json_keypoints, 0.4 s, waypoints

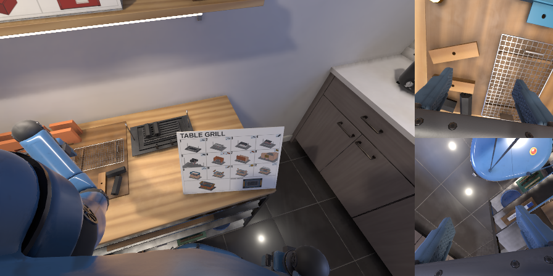R 174 -213 930, 0 0 -100, 0 100 0, 94. L 320 660 991, 0 0 -100, 86 51 0, 92. Base. Camera 101 18 1679, 57 14 -81, 24 -97 0
{"right": {"points": [174.0, -213.8, 1050.5, 174.0, -270.4, 930.3, 173.9, -156.4, 930.6]}, "left": {"points": [320.5, 660.6, 1111.5, 368.7, 688.3, 991.4, 272.2, 631.9, 991.6]}, "base": [0.0, 0.0, 0.000]}

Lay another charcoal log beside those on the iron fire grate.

{"right": {"points": [174.2, -213.9, 1050.4, 174.2, -270.5, 930.2, 174.1, -156.5, 930.6]}, "left": {"points": [196.4, 757.2, 1063.4, 244.7, 784.1, 943.0, 147.7, 728.4, 943.7]}, "base": [0.0, 0.1, 0.000]}
